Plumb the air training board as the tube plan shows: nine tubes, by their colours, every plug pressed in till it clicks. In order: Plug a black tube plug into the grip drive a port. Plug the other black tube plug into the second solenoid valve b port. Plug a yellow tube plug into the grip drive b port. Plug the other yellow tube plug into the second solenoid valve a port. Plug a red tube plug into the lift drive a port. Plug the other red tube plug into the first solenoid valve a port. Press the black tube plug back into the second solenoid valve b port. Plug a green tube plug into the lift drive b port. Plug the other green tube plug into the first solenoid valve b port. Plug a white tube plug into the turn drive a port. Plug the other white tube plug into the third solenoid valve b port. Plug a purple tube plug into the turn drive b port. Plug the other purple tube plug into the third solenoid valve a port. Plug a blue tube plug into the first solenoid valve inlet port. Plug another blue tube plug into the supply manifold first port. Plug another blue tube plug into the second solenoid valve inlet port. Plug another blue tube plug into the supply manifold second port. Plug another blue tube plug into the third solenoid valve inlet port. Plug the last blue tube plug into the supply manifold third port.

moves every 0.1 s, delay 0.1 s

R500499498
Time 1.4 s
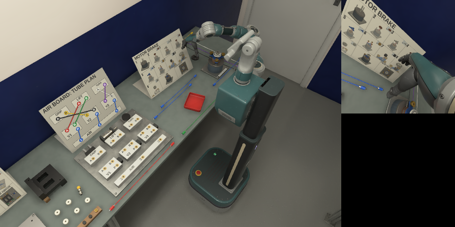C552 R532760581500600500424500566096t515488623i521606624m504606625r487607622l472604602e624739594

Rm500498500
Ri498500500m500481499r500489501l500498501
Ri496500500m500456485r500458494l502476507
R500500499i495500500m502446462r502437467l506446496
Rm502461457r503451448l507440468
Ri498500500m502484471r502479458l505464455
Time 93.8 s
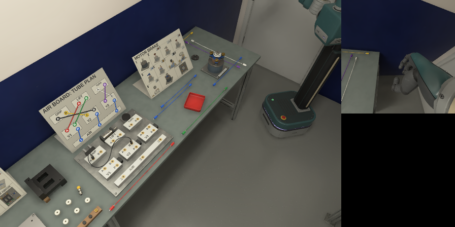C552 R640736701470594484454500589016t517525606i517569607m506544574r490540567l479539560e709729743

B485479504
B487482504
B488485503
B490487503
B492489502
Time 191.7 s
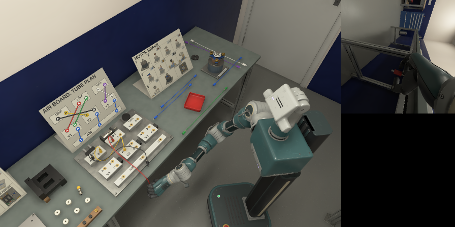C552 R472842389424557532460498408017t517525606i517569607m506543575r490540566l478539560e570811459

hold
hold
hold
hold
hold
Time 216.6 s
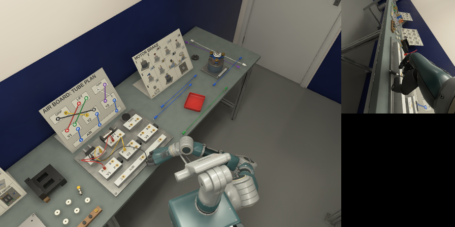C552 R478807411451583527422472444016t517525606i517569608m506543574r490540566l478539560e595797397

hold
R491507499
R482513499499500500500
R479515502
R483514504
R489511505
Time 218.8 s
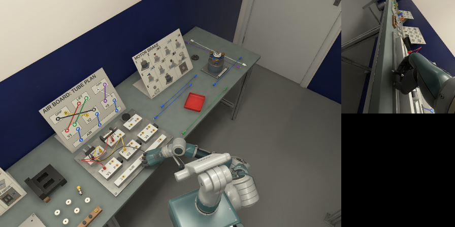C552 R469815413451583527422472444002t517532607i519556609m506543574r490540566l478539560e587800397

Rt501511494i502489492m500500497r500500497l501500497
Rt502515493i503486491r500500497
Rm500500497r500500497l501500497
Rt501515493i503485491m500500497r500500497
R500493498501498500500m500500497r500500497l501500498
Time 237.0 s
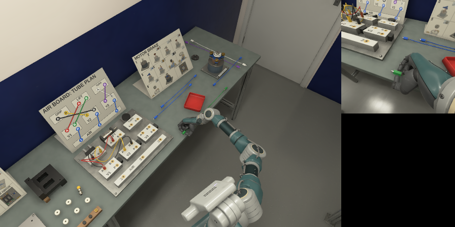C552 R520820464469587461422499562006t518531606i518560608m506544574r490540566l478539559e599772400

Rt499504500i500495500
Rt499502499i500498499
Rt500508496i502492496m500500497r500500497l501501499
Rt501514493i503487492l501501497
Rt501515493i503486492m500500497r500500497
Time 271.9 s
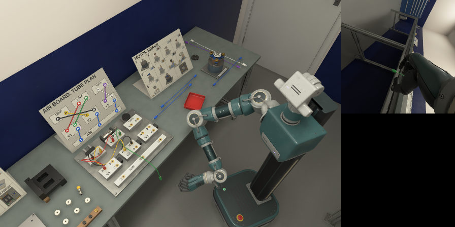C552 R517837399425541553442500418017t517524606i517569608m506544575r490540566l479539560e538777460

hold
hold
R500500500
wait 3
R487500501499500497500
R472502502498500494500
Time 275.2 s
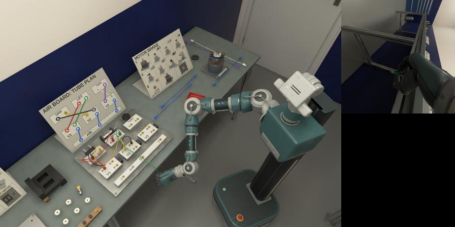C552 R484841405435558549443505418002t517533607i519556609m506544574r490540566l479539559e535767472

Rm500500497r500500497
Rm500500497r500500497l501501497
R507497495m500500497
R516492487m500500497r500500497l500500498
R524482480m500500497r500501497l500500498e496496490
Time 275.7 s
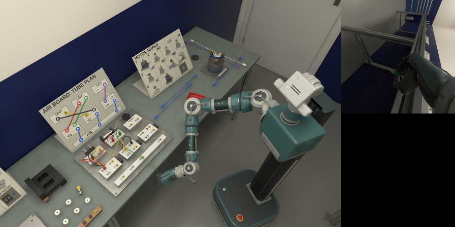C552 R485841404435558549443505418001t518534607i520556609m506544569r490540561l479540555e535767471

R525471476500499500500e494490489
R518459479500497500500m500500497r500501497l500501498e493483495
R507451485499496501500e493477503
R498446491499496501500e493472508
R495444493500496500500m500501498r500501499l500501499
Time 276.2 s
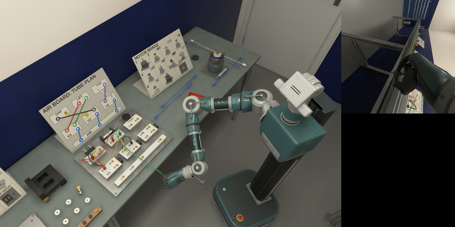C552 R493822394432558545446504416001t518534607i520556609m506544564r490541557l478541552e532761469

R492445493500496500500
R488446494499495501500
R480449498499495501500r499502499e499472513
R472453503499495501500e500470514
R464461507500495500500e502477516
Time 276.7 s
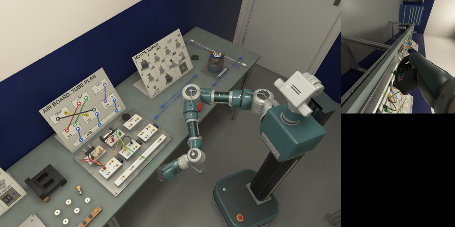C552 R485795392428558539454503411002t518534607i520556609m506545563r490543556l478542551e530746474

R457471511500495500500e504485518
R452480515499496501500e504488515
R450488517499496501500
R449493518499496501500
R449494519499496501500
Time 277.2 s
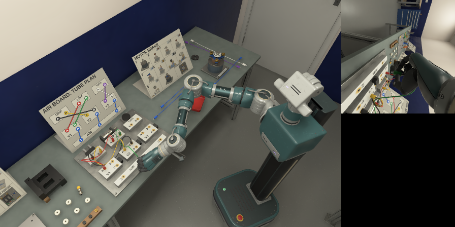C552 R461783399425558533461502408002t518534607i520556609m506545563r489543556l478542551e531737482

R449495519499497501500
R449495519500497501500
R449498518500496500500
R450500518500496500500
R458510516499497501500
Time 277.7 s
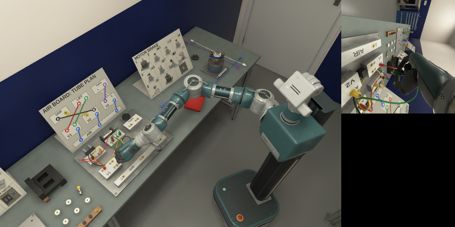C552 R434782408423558528466501406002t518534607i520556609m506545563r489543556l478542551e531736480

R471527511e495512479
R485539506500498501500e496519482
R496538501e498520487
R502526500
R503511499
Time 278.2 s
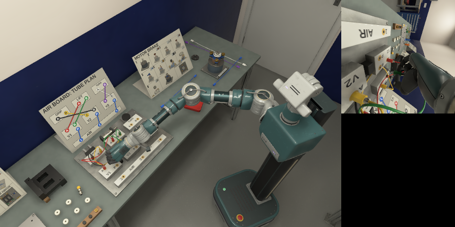C552 R422796412422557525469500405002t518534607i520556609m506545563r489543556l478542551e529742472

hold
hold
hold
hold
hold
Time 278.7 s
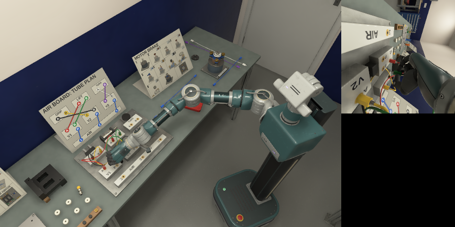C552 R422797412422557525469500405002t518534607i520556609m506545563r489543556l478542551e529743471

hold
hold
hold
R503499499
R504499499
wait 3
R502503500498500500500
R502506500496500499500
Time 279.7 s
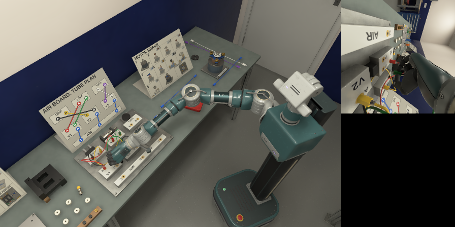C552 R423797412422557525469500405002t518534607i520556609m506545563r489543556l478542551e529744472

R501509501495500499500
R501508500495500499500
R502509499495500499500
R502508499
R502507500498500500500
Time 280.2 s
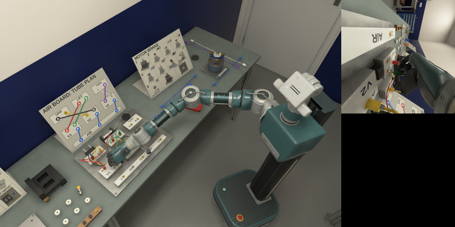C552 R422802412423561520469493405002t518534607i520556609m506545563r489543556l478542551e529747472

R502505499
R503504499
R503503499
R504503499
R505503499
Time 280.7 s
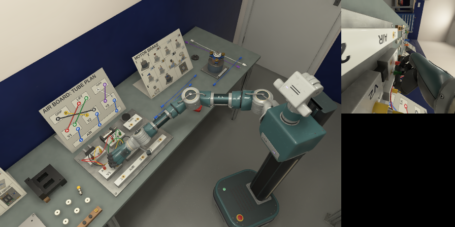C552 R422805412423561519469491405002t517534606i520556609m506545563r489543556l478542551e530749471

R505504499
hold
hold
R503503500
hold
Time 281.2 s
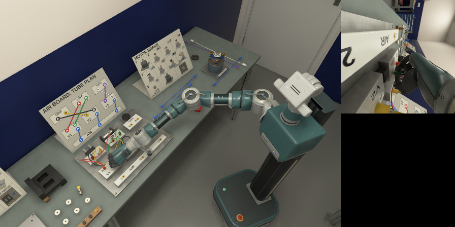C552 R423805412423561519469491405001t517534606i520556609m506545563r489543556l478542551e530750472

hold
hold
hold
hold
hold
Rt503517490i503482488
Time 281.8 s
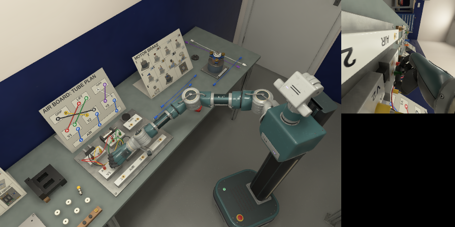C552 R423805412423561519469491405001t516535606i520556609m506545563r489543556l478542551e530751472

R503502501499500500500t503519489i503480486
R503504501
R502506501498500501500i504480486
R502508501
R502510502498500500500
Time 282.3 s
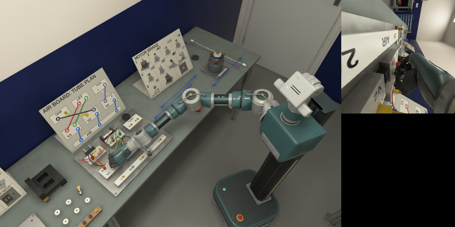C552 R423806411422561517470488406001t515535606i519557609m506545563r489543556l478542551e530752472

R502511502
R502512502499501500500
R502513502
R502514502
hold
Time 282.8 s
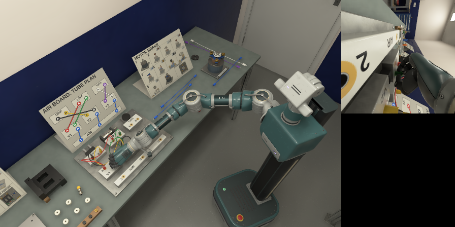C552 R423808412422561516469485406001t514535606i519557610m506545563r489543556l478542551e531756472

hold
R502506501
R502504501
R502503501
hold
hold
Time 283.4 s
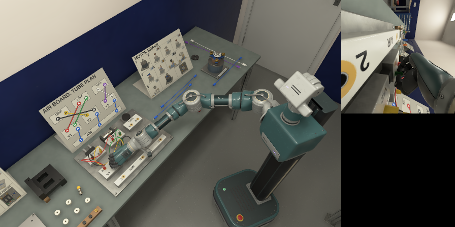C552 R423808412422561516469485406001t514535606i519557610m506545563r489543556l478542551e531755472

R502501501500500500500t506517491i504482487m500500501r500499501l500500501
R502500500t505507497i502493493m500499505r501498503l501499503
Rt503495500i499507497m500499509r500499505l501498507
R502500500t502490501i498512498m500501507r500499505l500499504
Rt502489502i498513500m500500506r500499504l500499502
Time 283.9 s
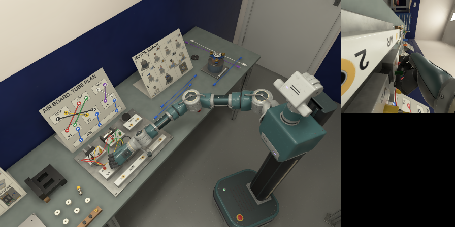C552 R423808412422561516469485406004t516533605i519560607m506544570r490542560l479540556e531755473

Rt501493501i499507501r500500504l500500502
Rt501498500i500501500r500500505
R504499499m500500501r500500505
R514495497r500499505l501500501
R524486495r500499504
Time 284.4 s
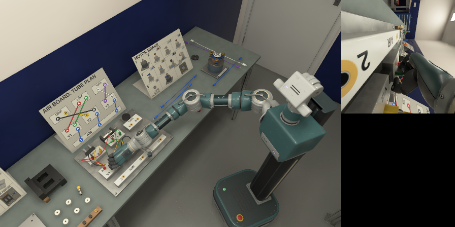C552 R424808411422561516469485406017t517524607i517569607m506544574r490541567l478540558e531756473

R527468495r500500501
R523452495r500500498l500499501
R517441495
R513436496r500500498e499463512
R513434499500500498500
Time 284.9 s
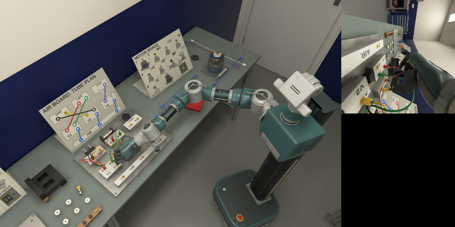C552 R434787409422561516469485406017t517524607i517569607m506544574r490540567l479539560e534750485

R517435503499499495500
R525440509498498489500
R533445516498497483500
R540456523497496477500
R545466527496494472500
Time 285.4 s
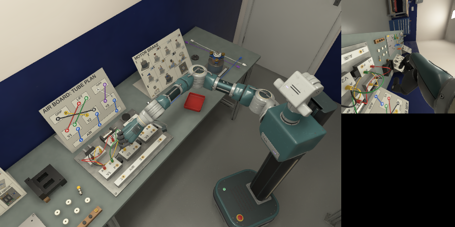C552 R447756414434574512470489405017t517524607i517569607m506544574r490540567l479539560e536731493

R547475530496493470500
R547479530496493469500
R547482531496494469500e509491512
R546483531496494468500
R546483531496494468500
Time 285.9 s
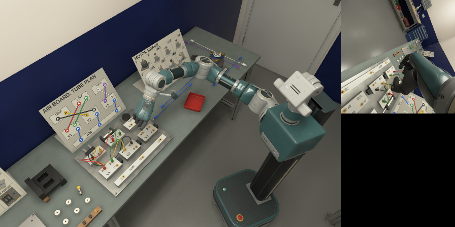C552 R472746430479598501477496403017t517524607i517569607m506544574r490540567l479539560e543725503

R545484531496494469500
R543486529497495470500
R540488527497495472500
R532490521498496477500
R524493516499497483500e503500504
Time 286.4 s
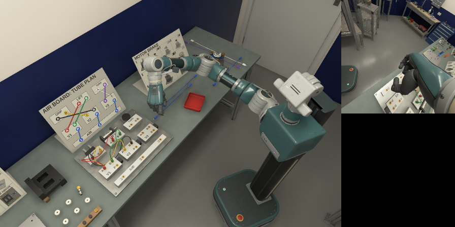C552 R496738445529596495486499401017t517524607i517569607m506544574r490540567l479539560e546725508

R513496508500499490500
R505499502500500496500
hold
R501500499
hold
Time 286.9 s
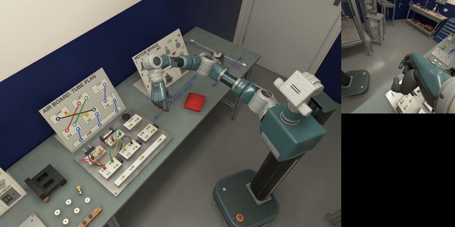C552 R500737448540591495488500401017t517524607i517569607m506544574r490540567l479539560e547725509

hold
B499499499
B495496497
B490491494
B484485490
B478480486
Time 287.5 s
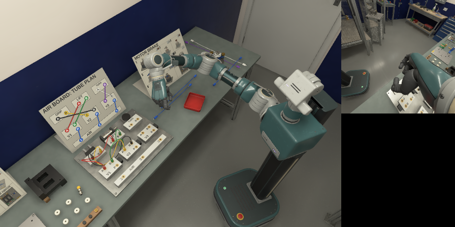C552 R502737452540591495487500401017t517524607i517569607m506544574r490540567l479539560e549725512

B473475482
B468471480
B464468477
B460464475
B456461472
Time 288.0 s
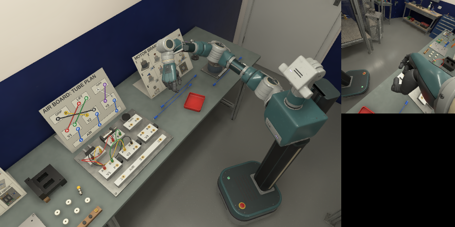C552 R514737481540591492480500402017t517524607i517569607m506544574r490540567l479539560e564725535

B452458470
B449456468
B447453466
B445452465
B444451464
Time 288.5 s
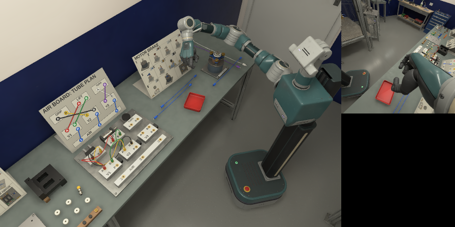C552 R538736525539591487469500405017t517524607i517569607m506544574r490540567l479539560e593725572

B443450464
B443450464
B444450465
B445452465
B446453466
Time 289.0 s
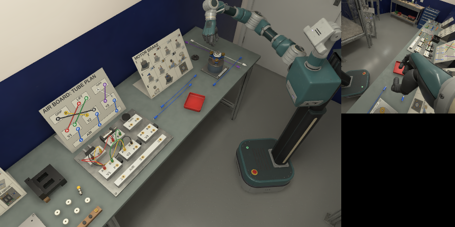C552 R571736572537591482457500410017t517524607i517569607m506544574r490540567l479539560e631725612

B448455468
B451457470
B455459471
B459462473
B463466476
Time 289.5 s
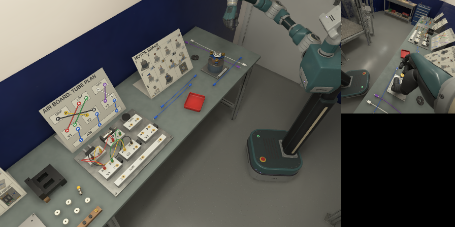C552 R605736609534591478447500415017t517524607i517569607m506544574r490540567l479539560e670725642

B467471479
B471475482
B476479485
B482483488
B488488492
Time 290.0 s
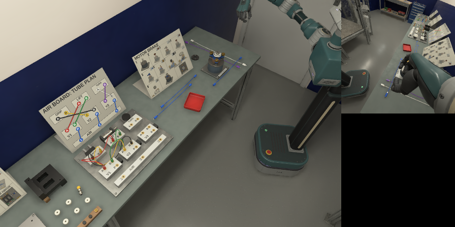C552 R628736630533591476441500419017t517524607i517569607m506544574r490540567l479539560e696725659

B493493496
hold
hold
hold
hold
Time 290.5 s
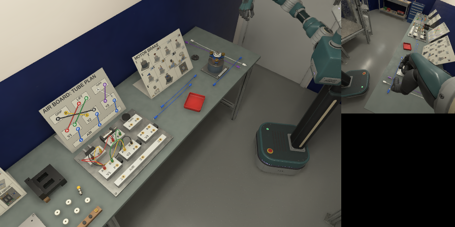C552 R631737633533591476440500420017t517524607i517569607m506544574r490540567l479539560e702725663

R503499500
hold
hold
hold
R502512498
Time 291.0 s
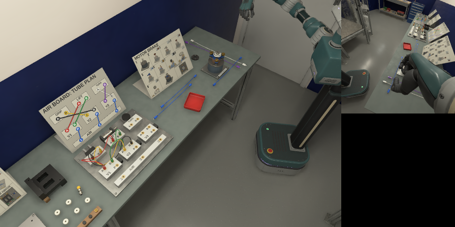C552 R631736633533591476440500420017t517524607i517569607m506544574r490540567l479539560e702725663

R504525497
R505537496
R505543495
R505548495
R505550495
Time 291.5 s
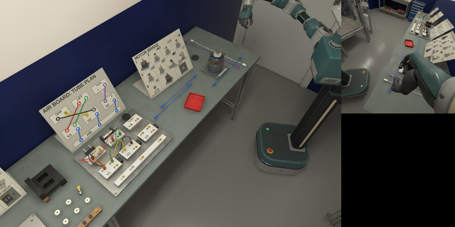C552 R633753632533591476440500420017t517524607i517569607m506544574r490540567l479539560e707730665

R505550495e512512503
R505550495e510509503
R506549495
R506550495
R505550495
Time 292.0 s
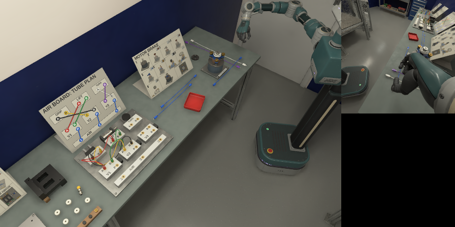C552 R635779629533591475440500420017t517524607i517569607m506544574r490540567l479539560e712736667

R505549496
R505548496
R505545496
R504537496501500500500e498506499
R504527496
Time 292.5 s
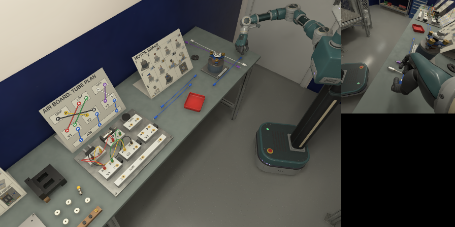C552 R637804628533591475440500420017t517524607i517569607m506544574r490540567l479539560e713743667

R502514497
hold
hold
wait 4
R500499500
hold
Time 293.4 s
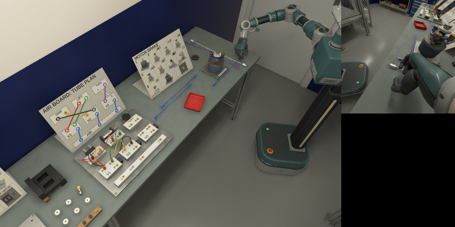C552 R638810627533591476440500420017t517524607i517569607m506544574r490540567l479539560e712744666

hold
hold
R500504489
R499509479
R498514473
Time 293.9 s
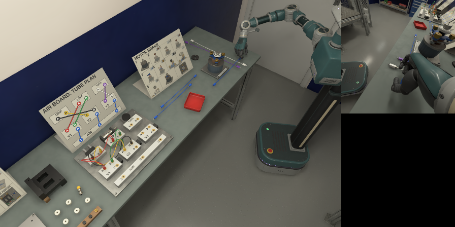C552 R638810626533591476440500420017t517524607i517569607m506544574r490540567l479539560e712744666

R499516475
R500516483
R501515492
R500513498
R501510499
